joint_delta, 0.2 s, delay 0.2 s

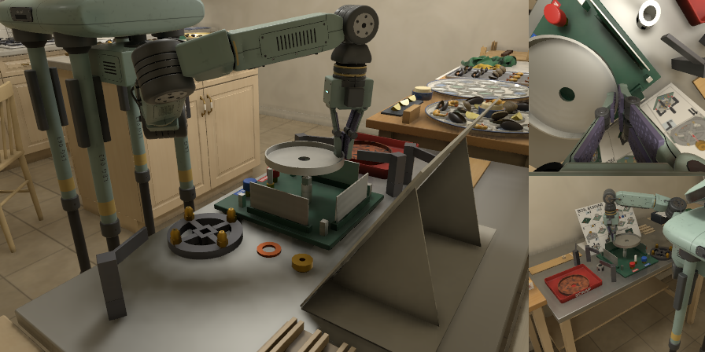R joints 41 116 -78 94 -63 101 -82, 699 91 142, -2 -4 -100, 65 76 -4, 3. Torso joints 553. Base. Camera 1113 -643 445, -60 70 -40, 76 64 -2

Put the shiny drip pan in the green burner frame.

R484490481511492483528497 B500500500
